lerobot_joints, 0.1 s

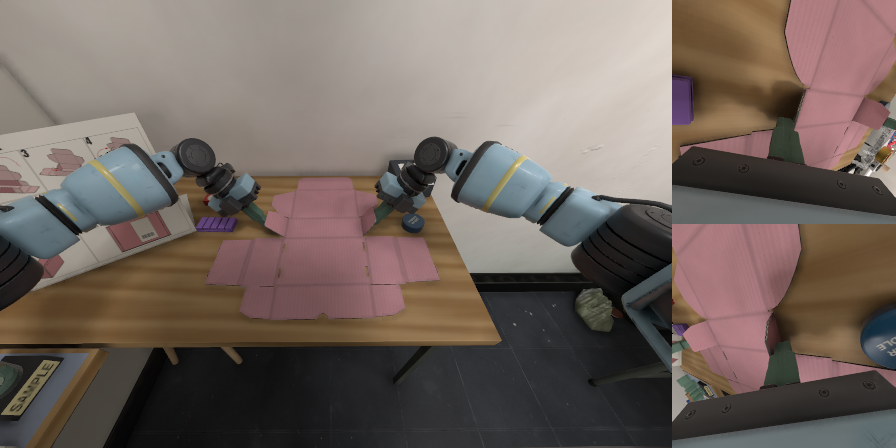R joints 111 28 -82 66 105 -71 33, 639 -110 40, 0 50 -86, 1 -86 -50, 0. L joints 112 36 -84 68 109 -72 27, 636 183 40, 0 -51 -86, 1 -86 51, 0. Torso joints 333. Base. Head -1 46. Camera 219 -1 455, 70 -1 -72, -1 -100 0
{"right_j1.pos": 111.3, "right_j2.pos": 27.8, "right_j3.pos": -82.0, "right_j4.pos": 66.5, "right_j5.pos": 104.9, "right_j6.pos": -71.1, "right_j7.pos": 33.0, "right_grip.pos": 0, "left_j1.pos": 112.0, "left_j2.pos": 36.1, "left_j3.pos": -83.6, "left_j4.pos": 67.9, "left_j5.pos": 109.2, "left_j6.pos": -72.1, "left_j7.pos": 27.3, "left_grip.pos": 0, "t1.pos": 332.8, "forward.pos": 0.0, "left.pos": 0.0, "turn_left.pos": 0.0, "pan.pos": -0.7, "tilt.pos": 45.8}

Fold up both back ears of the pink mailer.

{"right_j1.pos": 114.8, "right_j2.pos": 23.1, "right_j3.pos": -85.7, "right_j4.pos": 65.4, "right_j5.pos": 103.0, "right_j6.pos": -71.7, "right_j7.pos": 38.4, "right_grip.pos": 0, "left_j1.pos": 114.6, "left_j2.pos": 31.4, "left_j3.pos": -85.7, "left_j4.pos": 68.3, "left_j5.pos": 105.4, "left_j6.pos": -73.0, "left_j7.pos": 33.4, "left_grip.pos": 0, "t1.pos": 333.4, "forward.pos": 0.0, "left.pos": -0.1, "turn_left.pos": 0.0, "pan.pos": -0.8, "tilt.pos": 45.7}
